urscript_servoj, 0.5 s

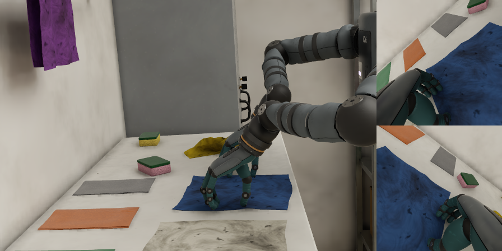R joints 84 35 -113 122 33 -76 109, 416 -71 16, 1 5 -100, 99 -10 1, 46, tips 15 17 125, 21 77 125, 4 79 126, -12 78 122, -28 80 109. L joints 55 54 -76 119 32 -66 66, 439 139 15, 0 -5 -100, -99 10 -1, 46, tips 15 -16 124, 21 -77 125, 4 -77 125, -12 -78 121, -28 -80 110. Torso joints 770. Camera 380 1201 401, 13 -97 -19, -99 -11 -8
servoj([1.4732, 0.6125, -1.9667, 2.1231, 0.5731, -1.3314, 1.8992]) # right
rq_move(133) # right
set_thumb([0.015, 0.017, 0.125]) # right
set_index([0.021, 0.077, 0.125]) # right
set_middle([0.004, 0.079, 0.126]) # right
set_ring([-0.012, 0.078, 0.122]) # right
set_little([-0.028, 0.080, 0.109]) # right
servoj([0.9519, 0.9464, -1.3263, 2.0828, 0.5635, -1.1518, 1.1571]) # left
rq_move(133) # left
set_thumb([0.015, -0.016, 0.124]) # left
set_index([0.021, -0.077, 0.125]) # left
set_middle([0.004, -0.077, 0.125]) # left
set_ring([-0.012, -0.078, 0.121]) # left
set_little([-0.028, -0.080, 0.110]) # left
set_torso([0.770])

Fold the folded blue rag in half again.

servoj([1.4696, 0.6113, -1.9667, 2.1104, 0.5721, -1.3228, 1.8957]) # right
rq_move(130) # right
set_index([0.021, 0.076, 0.125]) # right
set_middle([0.004, 0.080, 0.126]) # right
servoj([0.9532, 0.9412, -1.3258, 2.0708, 0.5671, -1.1482, 1.1516]) # left
set_thumb([0.016, -0.018, 0.124]) # left
set_middle([0.004, -0.080, 0.126]) # left
